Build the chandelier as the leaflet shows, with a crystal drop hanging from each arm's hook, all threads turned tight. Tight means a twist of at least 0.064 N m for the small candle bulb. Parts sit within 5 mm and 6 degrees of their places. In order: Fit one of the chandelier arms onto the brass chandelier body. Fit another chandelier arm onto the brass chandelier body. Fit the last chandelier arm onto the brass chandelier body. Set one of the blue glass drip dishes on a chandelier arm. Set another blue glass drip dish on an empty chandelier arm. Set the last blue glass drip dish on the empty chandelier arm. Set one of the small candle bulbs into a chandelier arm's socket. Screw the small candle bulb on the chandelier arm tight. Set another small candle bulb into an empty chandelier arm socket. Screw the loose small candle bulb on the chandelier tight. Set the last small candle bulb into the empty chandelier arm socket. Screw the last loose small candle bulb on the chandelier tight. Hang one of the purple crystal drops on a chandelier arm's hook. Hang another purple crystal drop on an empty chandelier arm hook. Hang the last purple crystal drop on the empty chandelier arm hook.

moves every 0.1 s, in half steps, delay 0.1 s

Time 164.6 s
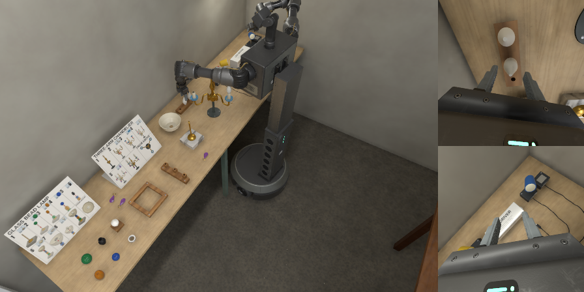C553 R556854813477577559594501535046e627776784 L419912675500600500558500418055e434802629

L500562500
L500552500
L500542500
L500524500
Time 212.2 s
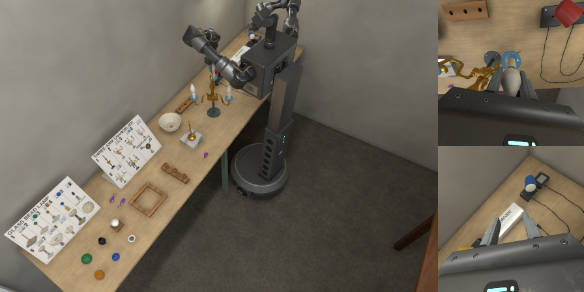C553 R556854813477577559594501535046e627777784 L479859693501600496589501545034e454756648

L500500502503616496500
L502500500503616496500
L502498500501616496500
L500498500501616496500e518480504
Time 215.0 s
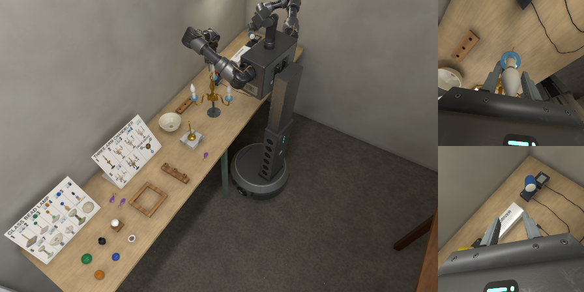C553 R556854813477577559594501535046e627777784 L479859693502600497598499521045e451760648

L500500498497386504500
L500500498499384504500e492512497
L500500498499384504500
L500500500497384506500
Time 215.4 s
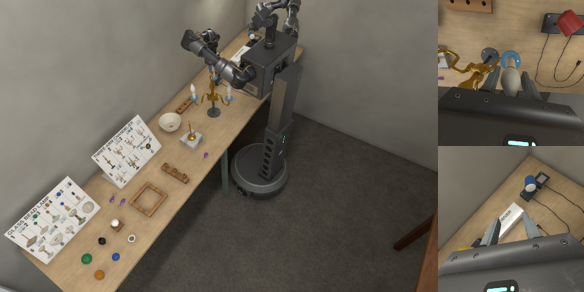C553 R556854813477577559594501535046e627777784 L479859693502600497561502579045e450763647

L500500500497384504500
L500500500497386504500
L500500500499384504500e498506500
L500502500499386504500e504490501
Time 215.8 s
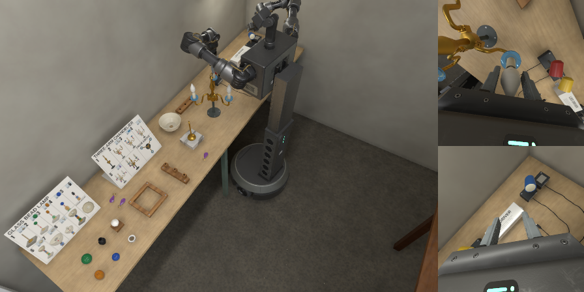C553 R556854813477577559594501535046e627777784 L479859693501600496485504599045e448767647

L500500498499386504500
L500498498497384504500
L500498500497384504500e502500502
L500500500497384504500e506488503
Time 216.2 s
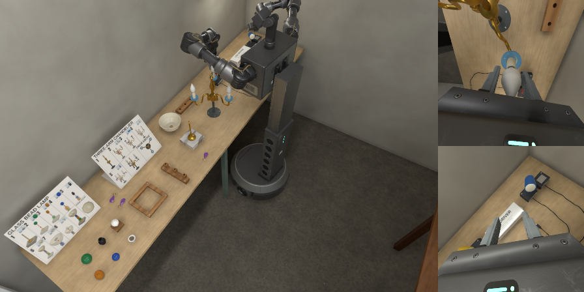C553 R556854813477577559594501535046e627777784 L479859693501600497413503550045e448767647

L500500500499386504500
L500500498499386504500
L500500498497392504500e494514499
L500500500500430502500
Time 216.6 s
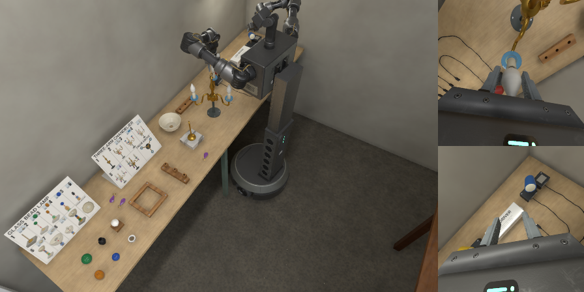C553 R556854813477577559594501535046e627777784 L479859693501600496403500475045e448768647

L500500500500470500500
hold
L500500500500500500497
hold
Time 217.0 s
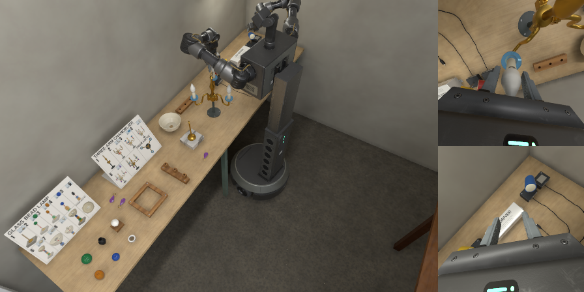C553 R556854813477577559594501535046e627777784 L479859693501600497408500462045e448768647

hold
L500500500500500500497
hold
L500500500500500500497
